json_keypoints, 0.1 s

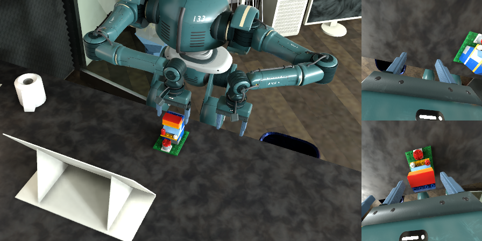R 384 76 127, 0 0 -100, 1 -100 0, 91. L 352 283 122, 1 0 -100, 1 -100 0, 74. Base. Camera 1390 462 1169, -67 -24 -70, -37 93 4
{"right": {"points": [383.3, 76.7, 247.4, 382.8, 131.9, 127.2, 384.3, 20.5, 127.7]}, "left": {"points": [351.3, 282.8, 242.2, 352.8, 235.3, 122.4, 351.7, 329.7, 122.1]}, "base": [0.0, 0.0, 0.000]}

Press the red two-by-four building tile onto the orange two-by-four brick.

{"right": {"points": [385.0, 74.6, 254.4, 384.5, 139.0, 134.1, 386.1, 9.0, 134.8]}, "left": {"points": [351.4, 282.8, 242.1, 352.9, 235.3, 122.2, 351.8, 329.7, 122.0]}, "base": [-0.1, -0.1, 0.000]}
